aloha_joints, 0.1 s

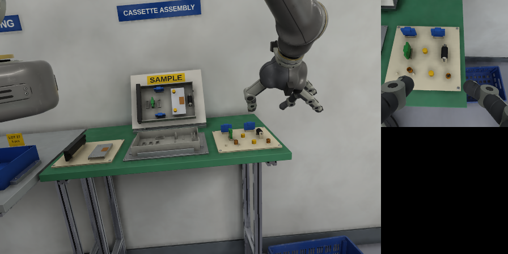R joints 30 52 7 91 41 51 -43, 706 -114 141, 39 52 -76, 77 -63 -3, 68, tips 0 -55 176, 30 124 157, 0 37 178, -30 124 157. Torso joints 853. Base. Camera 48 -560 338, 59 75 -31, 76 -64 -8
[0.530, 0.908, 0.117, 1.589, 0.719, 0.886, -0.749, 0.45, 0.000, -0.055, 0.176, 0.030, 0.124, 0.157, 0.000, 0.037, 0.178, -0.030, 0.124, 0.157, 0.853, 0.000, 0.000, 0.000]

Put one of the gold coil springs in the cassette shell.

[0.473, 0.966, 0.105, 1.541, 0.735, 0.823, -0.707, 0.32, 0.000, -0.044, 0.176, 0.030, 0.124, 0.158, 0.000, 0.025, 0.178, -0.030, 0.124, 0.158, 0.853, 0.000, 0.000, 0.000]
